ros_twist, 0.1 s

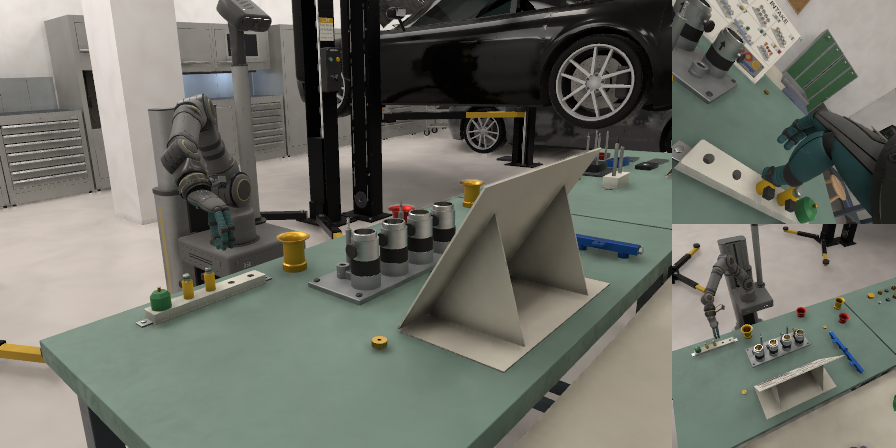R 502 -321 105, 25 -4 -97, 95 -17 25, 37, tips 13 14 105, 18 64 106, 3 65 106. Base. Camera 1360 -859 419, -68 68 -28, 71 70 -4

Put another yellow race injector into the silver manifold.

twist: {linear: {x: -0.011, y: -0.064, z: -0.067}, angular: {x: 0.00, y: 0.00, z: 0.00}}
gripper: {position: 0.037}
thumb: {thumb_x: 0.000, thumb_y: 0.000, thumb_z: 0.000}
index: {index_x: 0.000, index_y: 0.000, index_z: 0.000}
middle: {middle_x: 0.000, middle_y: 0.000, middle_z: 0.000}
cmd_vel: {linear: {x: 0.000, y: 0.000}, angular: {z: 0.00}}
